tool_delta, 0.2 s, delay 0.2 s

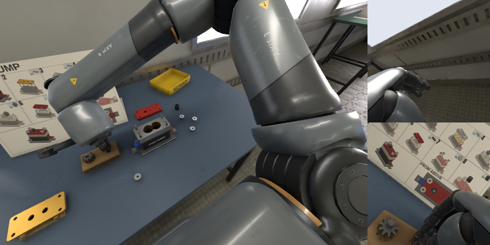R -273 390 256, -10 99 -1, -52 -5 85, 0, tips 16 41 122, 25 59 125, 6 49 122, -14 42 56. L -620 274 -150, -1 100 0, 97 1 -23, 96, tips 17 13 122, 29 -106 123, 6 -107 125, -18 -107 121. Base. Camera 1285, 0 74 67, 100 0 0

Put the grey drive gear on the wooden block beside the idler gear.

R499500508500500500500t504524488i498478490m500499499r500499500 L500500500 B500500500
